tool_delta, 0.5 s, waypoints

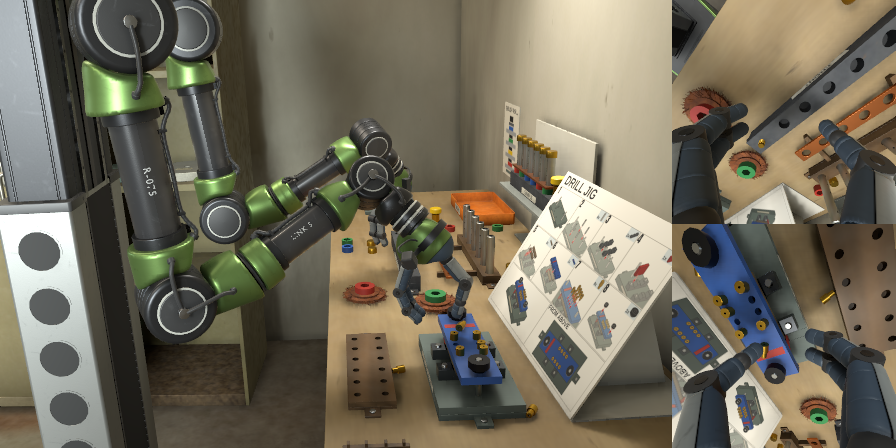R 146 430 922, 17 98 -6, -92 18 34, 46, tips 0 -32 145, 12 31 147, -12 31 146. L 117 430 1340, 0 100 0, 75 0 66, 78, tips 0 48 146, 12 -47 147, -12 -47 147. Base. Camera 531, -1 29 96, 100 4 0

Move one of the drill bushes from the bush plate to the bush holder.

R500500500500500500542t500473504i500523503m500523503 L500500500500500500501t500500500m500500500 B500500500
